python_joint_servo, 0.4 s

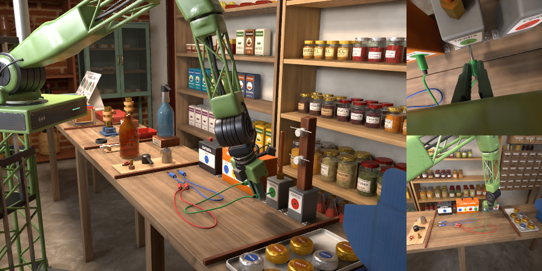R joints 9 61 104 -91 -20 41, 917 -53 45, 30 29 -91, 70 -72 0, 13. Torso joints 816. Base. Camera 1016 -1151 501, -24 94 -24, 97 25 0
arm.servo_j([0.157, 1.058, 1.808, -1.590, -0.343, 0.707])
arm.gripper.move(0.013)
torso.move(0.816)
base.move(0.000, 0.000, 0.000)

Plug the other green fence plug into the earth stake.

arm.servo_j([0.133, 1.067, 1.770, -1.648, -0.338, 0.792])
arm.gripper.move(0.000)
base.move(0.000, 0.000, -0.001)
